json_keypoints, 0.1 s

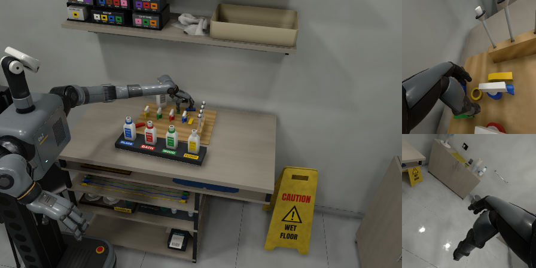R 391 -409 1210, 0 0 -100, 100 0 0, 96, tips 17 -13 122, 29 106 123, 6 107 125, -18 107 121. L 514 761 879, 2 1 -100, -85 -52 -2, 60, tips 17 -8 124, 27 -85 124, 6 -85 125, -13 -40 67. Base. Camera 859 -987 2051, -11 79 -61, 99 16 4
{"right": {"points": [391.2, -409.1, 1329.5, 333.2, -409.1, 1209.5, 449.2, -409.1, 1209.5], "thumb": [16.8, -12.7, 121.9], "index": [29.1, 106.0, 123.5], "middle": [5.6, 107.0, 124.6], "ring": [-18.0, 106.8, 121.1]}, "left": {"points": [511.7, 760.1, 999.4, 479.3, 740.4, 878.7, 547.8, 782.0, 880.2], "thumb": [17.0, -8.3, 123.7], "index": [27.0, -84.7, 124.4], "middle": [5.6, -85.2, 124.7], "ring": [-13.1, -40.2, 66.9]}, "base": [0.0, 0.0, 0.000]}

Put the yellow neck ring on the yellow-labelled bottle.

{"right": {"points": [390.7, -409.2, 1329.6, 332.7, -409.2, 1209.6, 448.7, -409.2, 1209.6]}, "left": {"points": [514.1, 761.3, 987.3, 481.5, 741.9, 866.5, 549.0, 786.0, 868.2], "thumb": [17.1, -8.4, 123.7], "index": [26.6, -84.9, 124.4], "middle": [5.6, -85.1, 124.6], "ring": [-13.1, -40.5, 66.2]}, "base": [0.1, 0.0, 0.000]}
